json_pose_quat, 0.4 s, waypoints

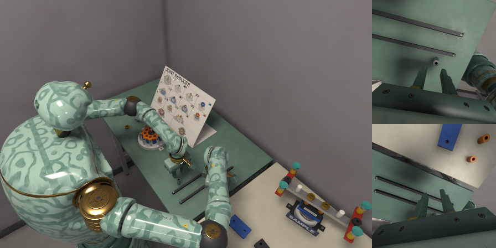R 468 -281 115, 0 0 -100, -81 -59 0, 30. L 406 -119 76, 0 1 -100, -100 0 0, 33. Base. Camera 81 -624 1002, 42 57 -71, 80 -60 0
{"right": {"position": [0.468, -0.281, 0.115], "rotation": [0.002, 0.891, -0.454, -0.001], "gripper": 0.030}, "left": {"position": [0.406, -0.119, 0.076], "rotation": [0.004, -0.706, 0.708, 0.003], "gripper": 0.033}, "base": [0.000, 0.000, 0.000]}

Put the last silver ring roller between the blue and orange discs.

{"left": {"position": [0.402, -0.120, 0.029], "rotation": [0.003, -0.706, 0.708, 0.003]}}
